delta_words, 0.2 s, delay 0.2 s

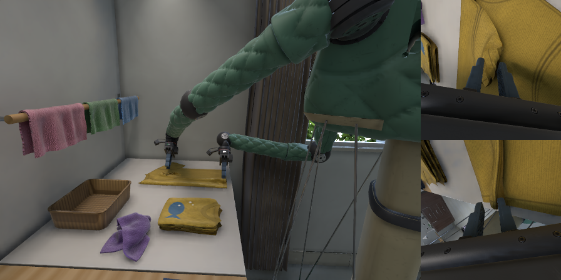R 82 447 1024, -3 74 -67, 3 67 74, 24. L -224 443 1124, -3 74 -67, 3 67 74, 24. Base. Camera 494, 1 25 97, 100 -3 0

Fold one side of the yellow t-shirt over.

R up 14 near 1 tipaway 10 open 3 L up 31 tipaway 10 tipright 1 open 5 B500500499
